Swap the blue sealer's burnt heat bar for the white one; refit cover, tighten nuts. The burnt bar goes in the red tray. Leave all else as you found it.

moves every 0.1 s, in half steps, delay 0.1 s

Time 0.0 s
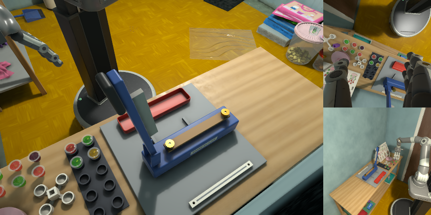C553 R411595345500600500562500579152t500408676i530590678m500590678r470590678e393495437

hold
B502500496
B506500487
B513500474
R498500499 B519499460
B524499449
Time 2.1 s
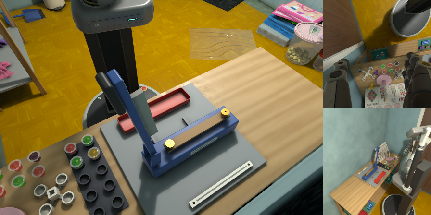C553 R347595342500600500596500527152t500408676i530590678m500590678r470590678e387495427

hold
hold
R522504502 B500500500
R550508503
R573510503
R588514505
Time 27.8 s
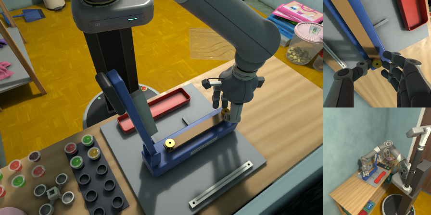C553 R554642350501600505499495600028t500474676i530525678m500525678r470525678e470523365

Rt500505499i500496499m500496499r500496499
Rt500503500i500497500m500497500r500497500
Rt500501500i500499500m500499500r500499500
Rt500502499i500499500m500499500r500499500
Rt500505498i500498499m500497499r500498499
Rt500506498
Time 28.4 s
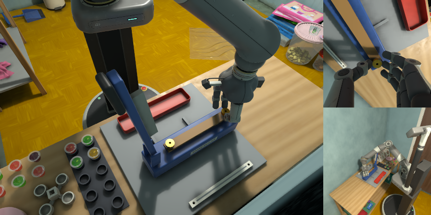C553 R554641350501600505499495600025t500475676i530522678m500523678r470522678e470523365

R500498500t500506498i500497499m500496499r500497499
R500496500
R499494502m500495499
R499492502
R500492500
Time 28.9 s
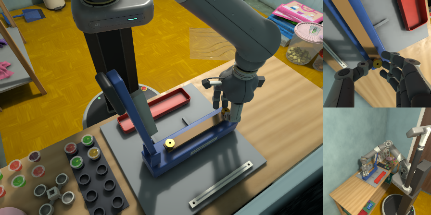C553 R554641350501600505499495600023t500477675i530519677m500523678r470519677e470523366

R500490500
R500490500t500504499m500494498
R500490500
hold
hold
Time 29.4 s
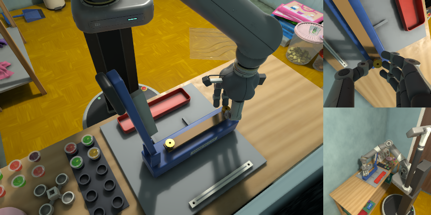C553 R554639350501600505499495600022t500478675i530519677m500523678r470519677e469521366

hold
R507490511
R519480526
R536482548e523494512
R548492567500498500500e537500513
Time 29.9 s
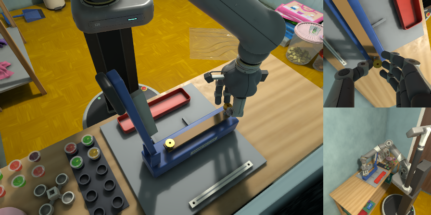C553 R556636353501600505499495600022t500477675i530519677m500523678r470519677e470520367

R556500577499496502500e548502518
R562500583500494500500
R562500586500494500500
R562498586500494500500
R562498586
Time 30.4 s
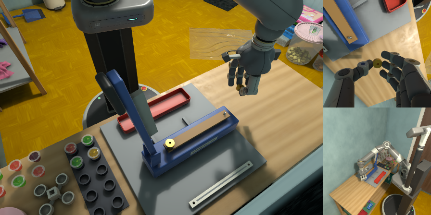C553 R569636371500600505496495600022t500477675i530519677m500523678r470519677e484521372

R561504584501496498500
R554522576501494498500
R545544563501494498500
R529568537500494500500e542550500
R510582514500494500500
